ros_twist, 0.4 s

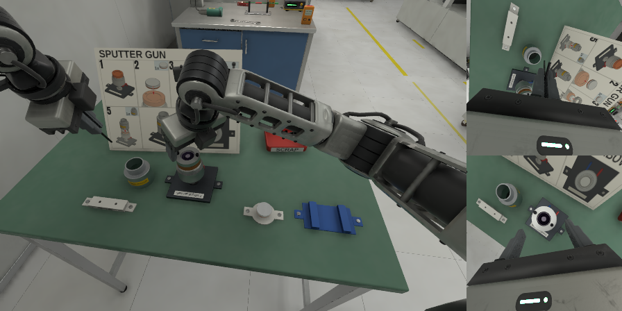R 470 7 166, 37 19 -91, 47 -88 1, 80. L 510 191 220, 37 -4 -93, 92 -12 37, 3. Base. Head -12 47. Camera 118 -16 499, 67 -14 -73, -21 -98 0

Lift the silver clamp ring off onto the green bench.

right_twist: {linear: {x: 0.008, y: 0.003, z: -0.017}, angular: {x: 0.01, y: 0.00, z: 0.02}}
right_gripper: {position: 0.074}
left_twist: {linear: {x: 0.000, y: 0.000, z: 0.000}, angular: {x: 0.00, y: 0.00, z: 0.00}}
left_gripper: {position: 0.000}
cmd_vel: {linear: {x: 0.000, y: 0.000}, angular: {z: 0.000}}
head: {pan: 0.00, tilt: 0.00}
